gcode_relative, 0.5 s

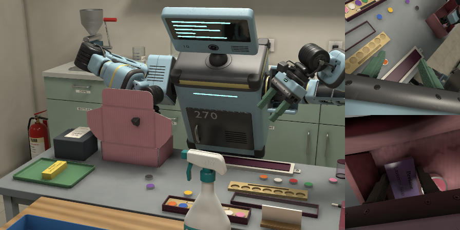R 419 -173 899, 13 0 -99, 1 -100 0, 59. L 447 233 1104, 20 -58 -79, -79 -57 22, 70. Base. Camera 1773 400 1514, -90 -32 -31, -33 94 -1

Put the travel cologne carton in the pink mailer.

T1 G91 G1 X-2.6 Y-26.8 Z101.3 A0.0 B0.0 C0.0 S48.6
